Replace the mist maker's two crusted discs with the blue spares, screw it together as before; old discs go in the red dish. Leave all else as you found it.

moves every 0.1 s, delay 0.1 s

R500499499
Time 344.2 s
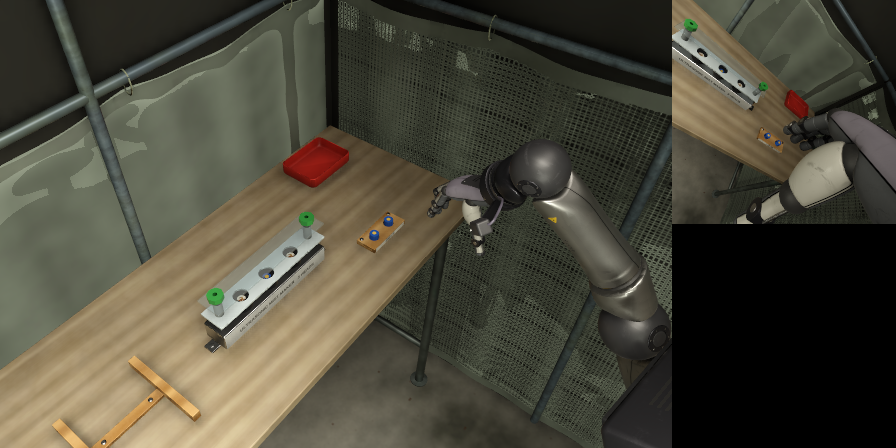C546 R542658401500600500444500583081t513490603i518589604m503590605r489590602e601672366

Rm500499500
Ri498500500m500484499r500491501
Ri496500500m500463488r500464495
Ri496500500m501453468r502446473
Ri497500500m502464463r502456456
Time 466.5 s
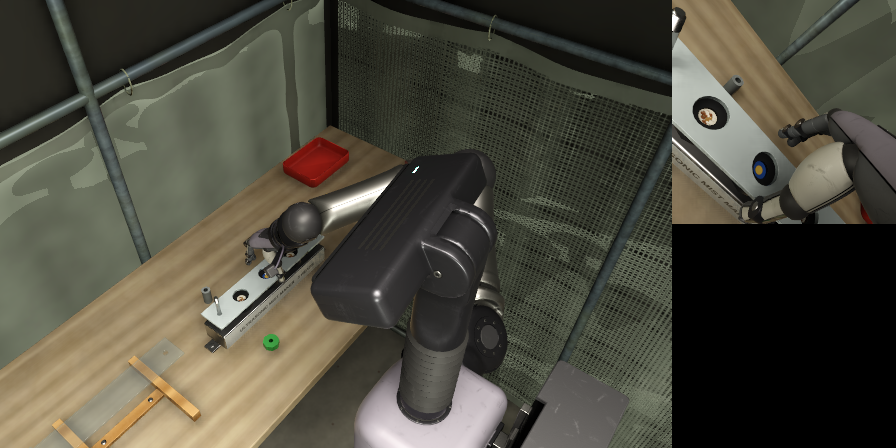C546 R463724440500600500423500564070t513499604i520581607m505581605r492534555e554664439

Ri500503498
Ri500503498
Ri500503498
Rt500504501i500507498m500498500
Rt500508501i500505499m500496500r500500498
Rt500510500i501500498m500492500r500500501
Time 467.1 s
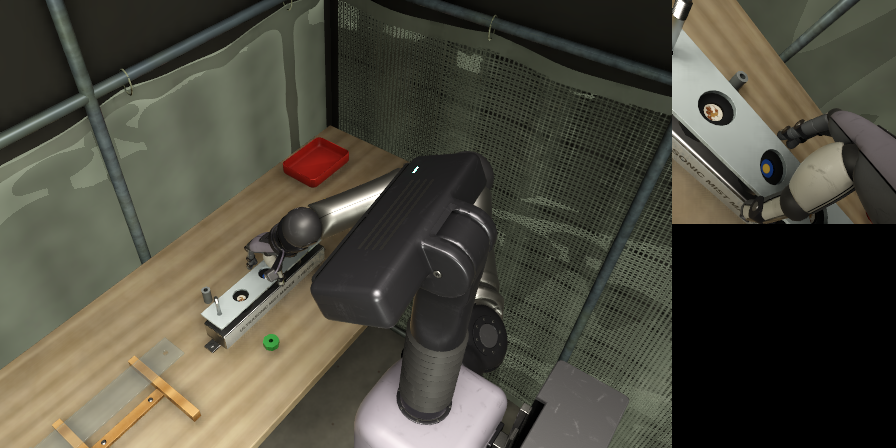C546 R463726440500600500423500563067t512500604i519580607m505579605r492534555e554665439

Rt500511500i501494499m500488500r500500501
Rt500510500i500493499m500488500r500500501
Rt500497500i500491499m500501500
Ri500490500
R500500499i500489500
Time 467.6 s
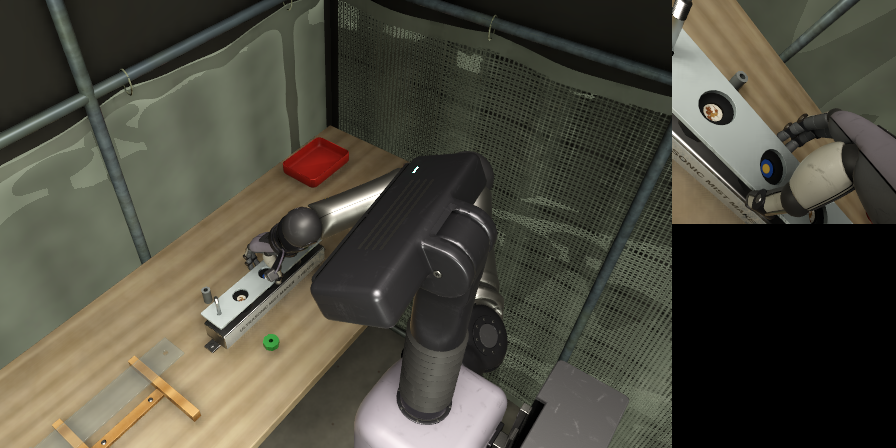C546 R463726440500600500423500563054t513507605i520574605m505572606r492534556e554665439

Rt500507500i500498500m500496499
Rt501523497i499491499m500488498r500500498
Rt503538492i498484498m500481496
Rt503540489i498481497m500481495r500500497
R499499499t503541488i498479496m499479495
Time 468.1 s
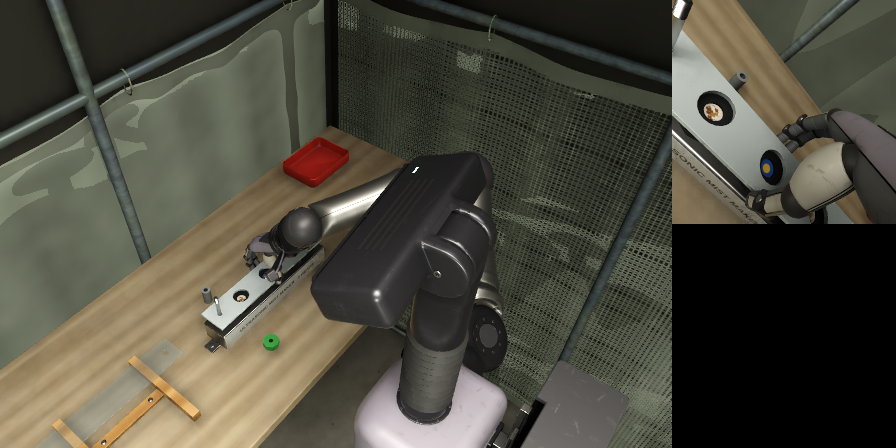C546 R463726440500600500423500563051t513508605i520570605m505571605r492534554e554666439

R499497499r500500498
R500494499r500500498
R500489499r500500498
R500485499
R500483499r500500498
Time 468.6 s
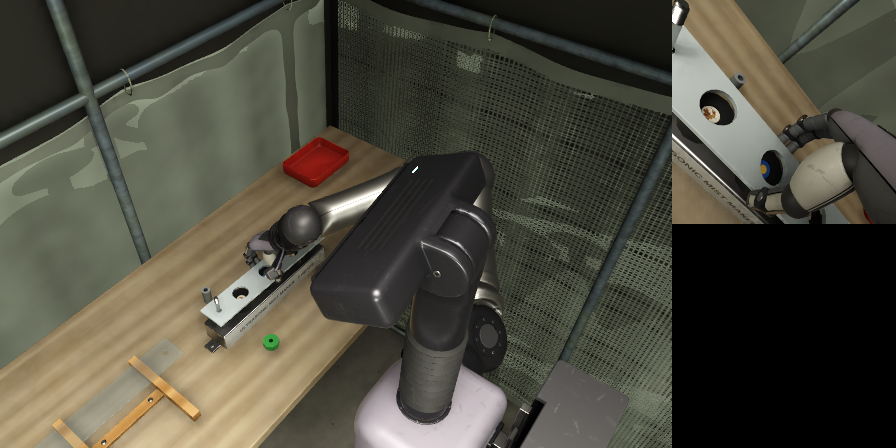C546 R463724441500600500423500563050t512508605i519570605m504570605r492534551e554665439

R500483499
R500483499
R500483499r500501498
R500483499
R500482499501500500500
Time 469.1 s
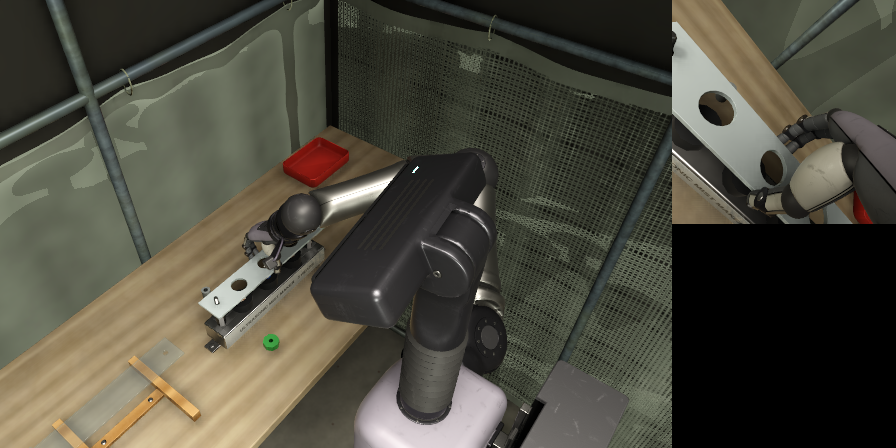C546 R463718441500600500423500563050t512508605i519570605m504570605r492534548e555663438

R500482498
R500482498r500501499
R499483499
R499486499
hold
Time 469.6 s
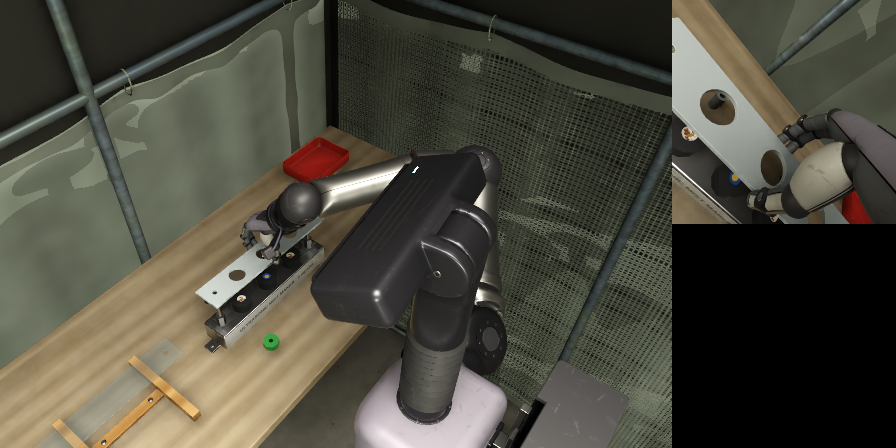C546 R463711441500600500423500563050t512508605i519570605m504570605r492536547e556661437

R500495499
hold
hold
hold
R496492491
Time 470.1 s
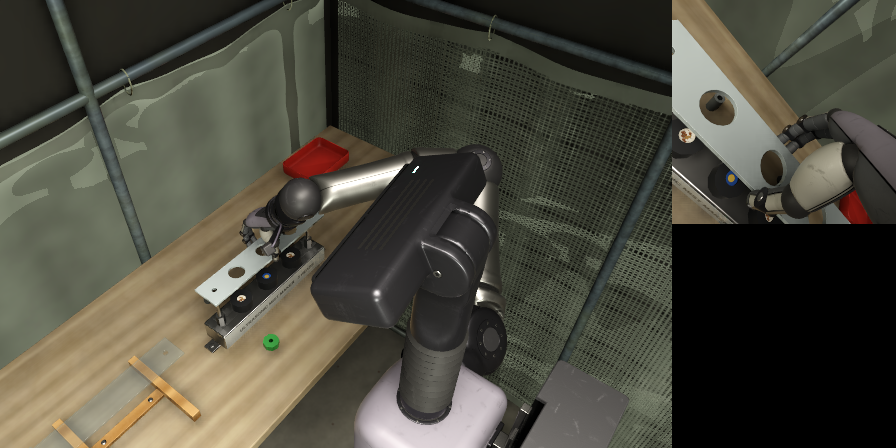C546 R463709441500600500423500563050t512508605i519570605m504570605r492536547e556660437

R490485482
R479483465
R469487450e461475489
R463494439e449474484
R460498433e443476480
